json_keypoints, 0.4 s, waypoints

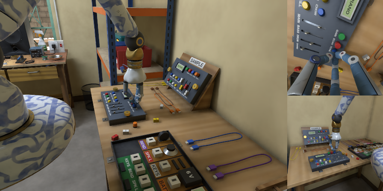R 470 217 63, 1 1 -100, 99 -16 0, 0, tips 0 -7 147, 6 4 148, -6 4 147. Base. Camera 270 -465 426, 30 85 -43, 95 -32 1
{"arm": {"points": [469.3, 216.1, 183.1, 460.1, 219.0, 63.0, 479.8, 215.7, 63.1], "thumb": [0.0, -7.0, 146.9], "index": [6.2, 3.9, 147.7], "middle": [-6.4, 4.0, 147.5]}, "base": [0.0, 0.0, 0.000]}

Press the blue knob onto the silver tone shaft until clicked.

{"arm": {"points": [468.0, 212.2, 186.0, 458.2, 215.0, 66.0, 478.4, 211.3, 66.0], "thumb": [0.0, -3.1, 144.6], "index": [-0.8, -0.8, 143.3], "middle": [0.2, -0.8, 143.1]}, "base": [0.2, 0.0, 0.000]}
